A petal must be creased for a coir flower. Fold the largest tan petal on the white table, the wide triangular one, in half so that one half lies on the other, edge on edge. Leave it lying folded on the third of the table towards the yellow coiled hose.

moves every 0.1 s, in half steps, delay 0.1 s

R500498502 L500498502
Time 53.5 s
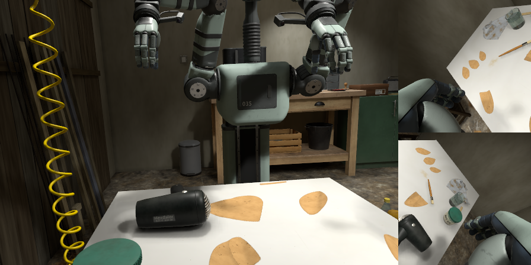C511 R473493422500600501504501400081t513490603i518589604m503590605r489590602e514441494 L568501408500600500496500600081t513510603i518411604m503411605r489410602e612446484

Lt506497501i500497499m500499500
Lt531478501i501492497m500492499r500497499
Lt549452489i503479488m500481496r499489496
Lt544430472i504473481m500470487r497477487
Lt511424460i504477481m500471483r496474483
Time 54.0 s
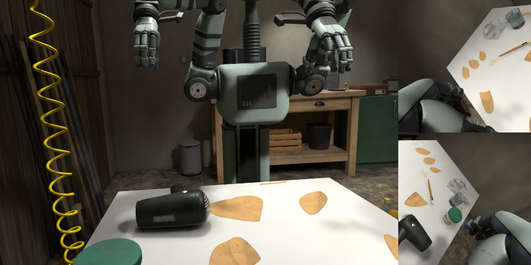C511 R473493422500600501504501400081t513490603i518589604m503590605r489590602e514441494 L568501408500600500496500600078t541493604i519403601m503402604r489406601e612446484

Lt490444468i502486486m500483489
Lt483469482i501495494m500492493
Lt488487492m500495495r499495495
Lt492495498i500497497r500497497
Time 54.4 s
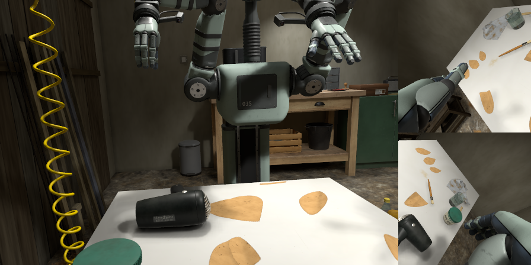C511 R473493422500600501504501400081t513490603i518589604m503590605r489590602e514441494 L568501408500600500496500600027t555418565i522382585m503375590r485381585e612446484

Rt506503501i500503499m500501500
Rt531522501i501508497m500508499r500503499 Lt497499500
Rt549548489i503521488m500519496r499511496
Rt544570472i504527481m500530487r497524487
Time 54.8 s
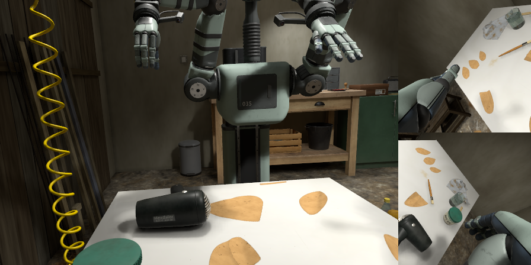C511 R473493422500600501504501400081t521494605i518592603m503592605r489590602e514441494 L568501408500600500496500600025t547413563i522380582m503371586r485378582e612446484

Rt512576460i504524481m500529483r496526483
Rt490556468i502514486m500516489
Ri501505494m501508493r498510490
Rt488512493m501505495r499505495
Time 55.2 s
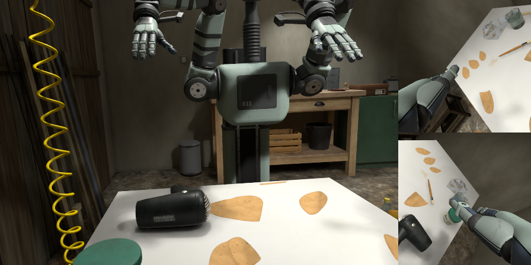C511 R473493422500600501504501400035t561574570i522619584m503624590r486617587e514441494 L568501408500600500496500600025t546413563i522380582m503371585r485378582e612446484

Rt492505498i500500499
R503510506500490502500i500500499r500501499 L499514510498508500500
R501530508502476504500m500501499 L496538522496520502500
R501544510507466505500i500501499 L495560533496530502500
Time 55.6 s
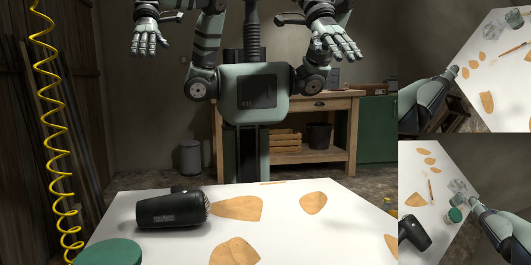C511 R473494422499600501506501400024t548586563i522617586m504629586r485622582e514441493 L568502408501600500498500600025t546413563i522380582m503371585r485378582e613446484

R503546508507462507500i501504495 L492570537496536502500
R503546506507462507500 L490574537496538502500
R502546504507462507500 L490576535494538505500
R502546502507462507500e470506479 L490576535494538505500
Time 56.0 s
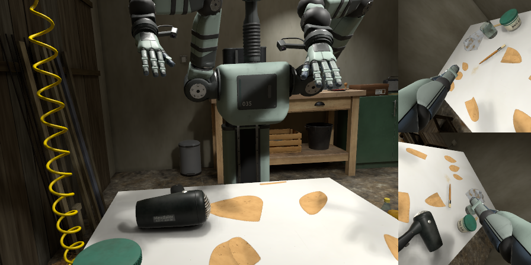C511 R473503424494600505532507405024t547587563i522618585m504629585r485622582e509442489 L566516415498600497523503597025t546413563i522380582m503371585r485378582e625450483

R502546500507462507500e470506479 L489576533494538503500
R504546500505462508500 L487574529494538503500
R506546497507462507500 L487576528496538502500
R507546493507462507500e477518468 L486576524496538502500e533558466
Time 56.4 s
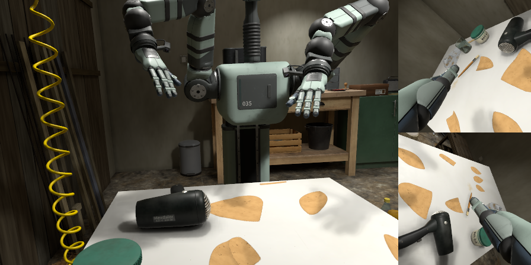C511 R473513423487599507556513418024t547587563i522618584m504629585r485622582e504444484 L564532422495600494549508587025t546413563i522380582m503371585r485378582e634458478

R507544491507462507500e473516475 L486576522494540505500
R509544491505462508500 L484576522494540505500
R511544491505462508500 L482576522494538503500
R513546489507462507500e486526465 L482576516494538503500
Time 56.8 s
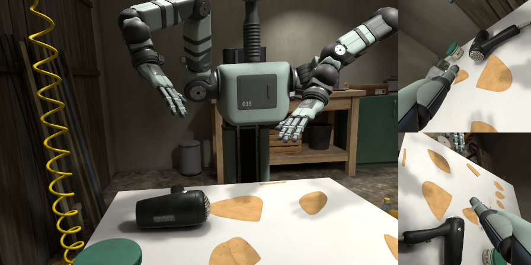C511 R475523421480598507575520438024t547587563i522618584m504629585r485622582e499447478 L560549426490599493571512570025t546413563i522380582m503371585r485378582e640470472

R513546487507462507500e481524470 L479576512494538503500
R515544486507462505500 L474576505496532502500
R517544486507462507500 L466578498498518502500
R520546484507462507500 L465572492
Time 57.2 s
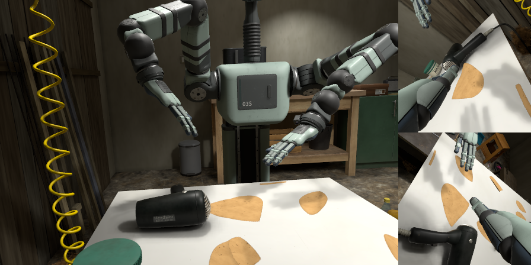C511 R477533418473596506589527462024t547587563i522618584m504629585r485622582e497452471 L556565429487599493586515549025t546413563i522380582m503371585r485378582e639482464

R522546482505462508500 L469560489500502500500
R522542484505464506500 L479536492
R521538488505468506500 L492514499i501499499
R517526492504478504500
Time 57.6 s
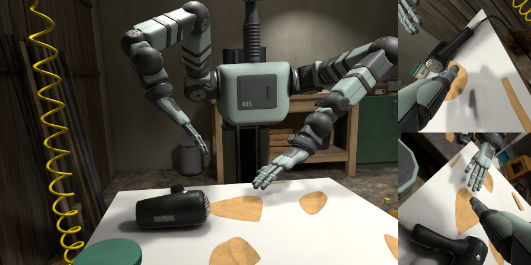C511 R481543414468595502594532489024t547587563i522618584m504629585r485622582e498460464 L549577426486599493588515546025t546413563i522380582m503371585r485378582e632491458

R508510497502490502500
R502500502 Li500500499
hold
hold
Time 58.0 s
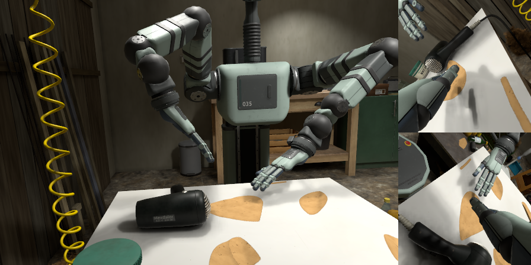C511 R483547413466594501594534499024t547587563i522618584m504629585r485622582e499463461 L549578426486599493588515546025t546413563i523379581m503371585r485378582e632491457

Li500500499
Li500500499
R500498504
L502498502i500500499
hold
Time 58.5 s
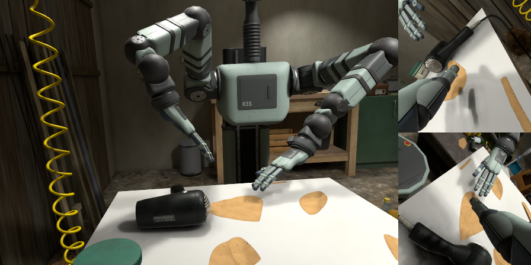C511 R483546413466594501594534499024t547587563i522618584m504629585r485622582e499463461 L549578426486599493588515546023t546413563i522383586m503371585r485378582e632491457

L500498502i500496496
hold
R500502502 L500502502
R498518504 L499516506
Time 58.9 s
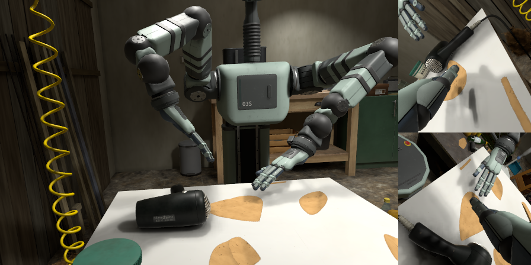C511 R483546413466594501594534499024t547587563i522618584m504629585r485622582e499463461 L549578426486599493588516546024t546413563i522381583m503371585r485378582e632491458

R497536506 L497528508500502500500i500500499
R497546506 L497528506
R496548504 L498522504
R496548504 L500518504i500500499
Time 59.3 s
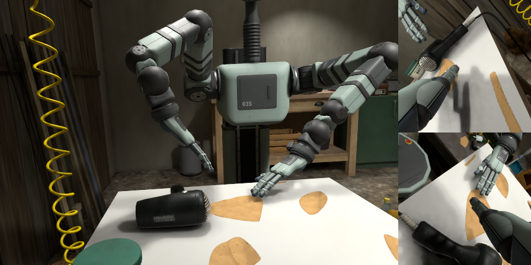C511 R483554414466594501594534499024t547587563i522618584m504629585r485622582e500466459 L549583427486599493588515545024t546413563i522382585m503371585r485378582e631494456

R497548506 L500518504i500500499
R495546507498502502500 L502518502i501497496
R497546506 L506520501500502498500i501497496m501501501e504522498
R496540504 L524518502500508498500i501499499e517516504
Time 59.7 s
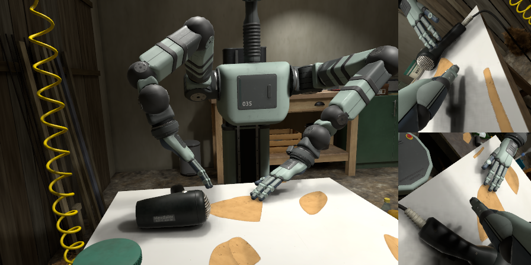C511 R482564415466594500594534498024t547587563i522618584m504629585r485622582e500471456 L548585427485598492588517545026t546413563i522380582m503369583r485378582e631497456

R498532502 L542514502502514496500i501500498m501503504e527506511
R498524502 L553510503503518494500i501500498m501505506e528496513
R500522502 L555508504503518494500i500501499r499503503e526496513
R500520502 L555508502502518496500i500501499m500507508e524494514
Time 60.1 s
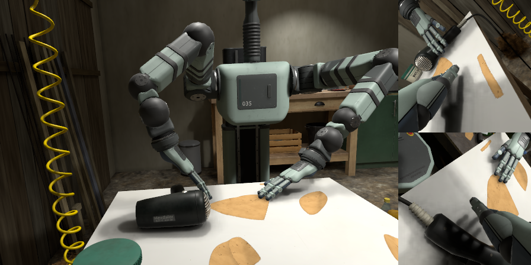C511 R481571415466594500594534498024t547587563i522618584m504629585r485622582e500475454 L556586427484598493592518535028t546413563i523378579m504367581r486376580e637499458

R500522502 L549510503502516496500i500501499m500508509
R502522500 L530508503i500501499m500508509r499503503
R500520500 Li500500497m501509510r499503504
R502518502m499498502 Li501499496m501509510
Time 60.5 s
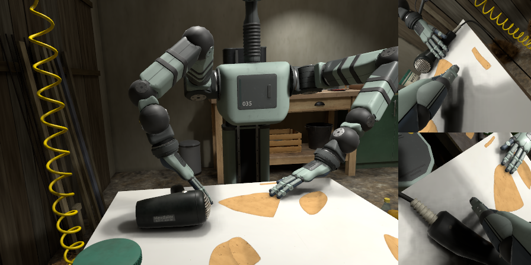C511 R481575415466594500594534498025t547587563i522618584m505631583r485622582e500478452 L563586427482598494594519527027t546413563i522378580m503369582r485378581e642498461

R502514502 Li501499495m501509510r499503503
Ri500502497 Li500501501m501510511
Ri500502496 Li500499500r499503503
Ri500503496m498498503 Li499502505m501511512
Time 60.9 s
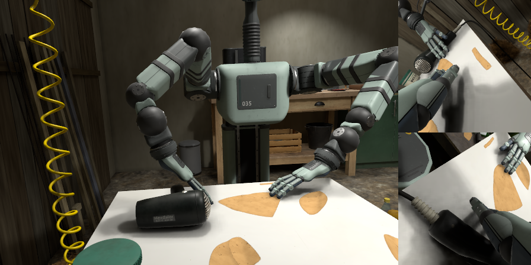C511 R481576415469595499595531498025t547587563i522618584m505631582r485622582e498479452 L562586427482598494594519527027t546413563i523378577m503369583r485378581e642498461

R502510502503500508500m498497504 Li500500502
Ri500503495e498494502 Li499502503m501512512
R504510502i500503495m498496505e483480510
Ri500502495e475474513 Li500501501m501512512
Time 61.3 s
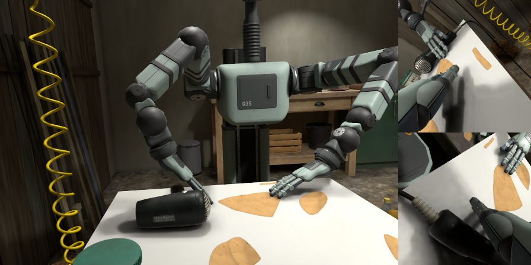C511 R481576415469595499595531498026t547587563i522619583m504631582r485622582e496478452 L562586427482598494594519527026t546413563i522379581m504369584r485379582e642498461

Ri500500499e473476513 L506512503m501513513
R504510502i500500499m498496506e471480513
Rm498495506e469486513
R506510503503500508500i500501500m498494508e469490513 Lm501514513r500501502
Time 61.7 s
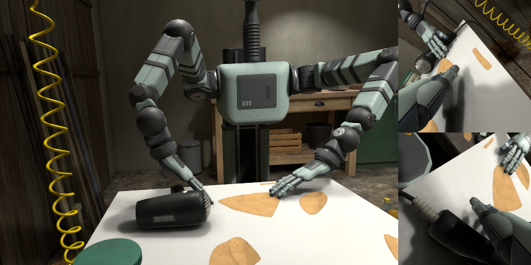C511 R481576415469595499595531498026t547587563i522620581m504631583r485622582e487472456 L562586427482598493594519527026t546413563i523379581m503370584r485379582e642498461

Ri500500501m498493508e469494511
R508508495503496510500e484500504 Lm501514514r500501501
R512502481503488510500i500499500m498493507 Lm501515514
R517498472503484510500i500500499 Lr500502501
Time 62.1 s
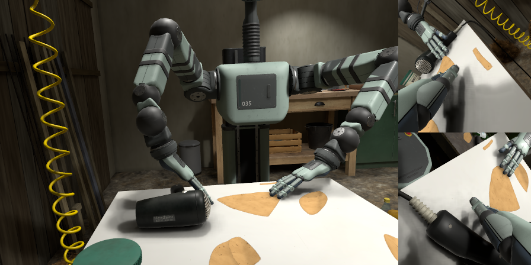C511 R482575414470595499595530500025t547587563i522621581m505629586r485622582e478470460 L562586427482598493594519527026t546413563i523379581m504370584r485379583e642498461

R521496470501482510500i500500499m496496504 Lr500502501
R524498477501486510500 Lr500502501
R527500491m494499501 L506514503505500491500r500502500
R530500501i500500501m494499501 Lm500515513r500499497
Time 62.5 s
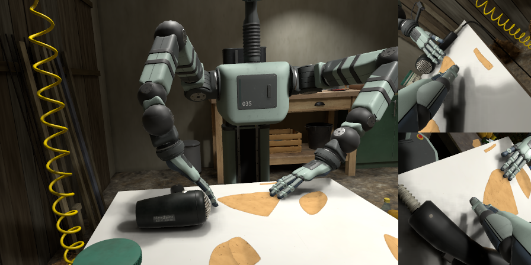C511 R486574409468595496594532512023t547587563i522620581m506625590r485622582e481473457 L562585427481598493594520527025t546413563i523379581m504371585r485380584e642498461

R533502505 Lr500500498
R535502506m496500500 Lr500498496
R537502506m498503497 L507514505r500498499
R539496506m499504496 Lm499515514
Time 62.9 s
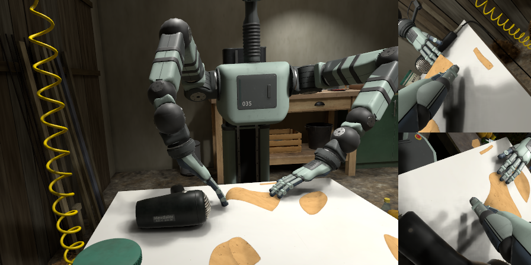C511 R492573409467594496594533511022t547587563i522621582m500623591r485622582e485471457 L562586427482598494594520527026t546413563i523379581m505370584r485379581e642498461

R541486506m500505495 Lr500500501
R539476506m500503497 Lm499516515
R537468506m503502498
R531464505m504501499
